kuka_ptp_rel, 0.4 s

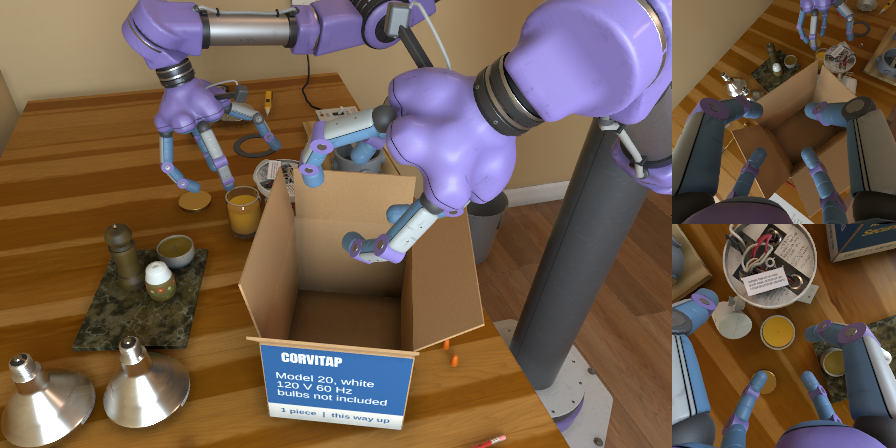R joints 54 21 42 78 -141 54, 683 -441 141, -15 23 -96, 96 -19 -20, 151, tips 0 -118 170, 53 0 179, 0 53 179, -52 0 179. L joints 49 -11 78 80 -133 123, 730 -3 360, 21 -63 -75, -66 -66 37, 87, tips 0 53 179, 53 0 178, 0 -53 178, -53 0 178. Camera 1028 312 678, -50 -59 -64, -77 64 1

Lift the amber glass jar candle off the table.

R: GRIP(167.7)
R: SET_thumb({thumb_x 0.0, thumb_y -13.1, thumb_z -5.4})
L: GRIP(86.9)
